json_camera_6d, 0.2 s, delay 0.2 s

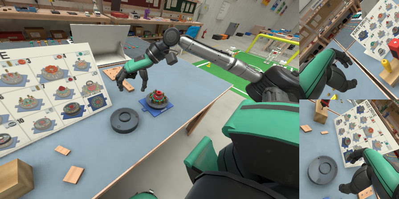R -69 -47 435, -19 73 66, -97 -6 -22, 69, tips 15 5 125, 24 89 125, 6 89 126, -10 40 66, -21 39 60. L -480 88 -30, -20 60 77, 33 78 -53, 40, tips 15 -19 125, 23 -75 126, 6 -74 125, -10 -41 66, -21 -39 60. Base. Head -42 33. Camera 1231, 14 -73 -66
{"right": {"position": [-0.069, -0.047, 0.435], "rotation": [0.115, 0.684, -0.720, -0.975, -0.063, -0.215], "gripper": 0.069, "thumb": [0.015, 0.005, 0.125], "index": [0.024, 0.089, 0.125], "middle": [0.006, 0.089, 0.126], "ring": [-0.010, 0.040, 0.066], "little": [-0.021, 0.039, 0.060]}, "left": {"position": [-0.480, 0.088, -0.030], "rotation": [0.924, -0.147, 0.353, 0.326, 0.784, -0.528], "gripper": 0.040, "thumb": [0.015, -0.019, 0.125], "index": [0.023, -0.075, 0.126], "middle": [0.006, -0.074, 0.125], "ring": [-0.010, -0.041, 0.066], "little": [-0.021, -0.039, 0.060]}, "base": [0.000, 0.000, 0.000], "head": [-0.728, 0.579]}

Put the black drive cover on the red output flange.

{"right": {"position": [-0.101, 0.037, 0.455], "rotation": [0.415, 0.655, -0.632, -0.899, 0.190, -0.394], "gripper": 0.069, "thumb": [0.015, 0.005, 0.125], "index": [0.024, 0.089, 0.125], "middle": [0.006, 0.089, 0.126], "ring": [-0.010, 0.040, 0.066], "little": [-0.021, 0.039, 0.060]}, "left": {"position": [-0.480, 0.088, -0.030], "rotation": [0.924, -0.147, 0.353, 0.326, 0.784, -0.528], "gripper": 0.040, "thumb": [0.015, -0.019, 0.125], "index": [0.023, -0.075, 0.126], "middle": [0.005, -0.074, 0.125], "ring": [-0.010, -0.041, 0.066], "little": [-0.021, -0.039, 0.060]}, "base": [0.000, 0.000, 0.000], "head": [-0.727, 0.579]}
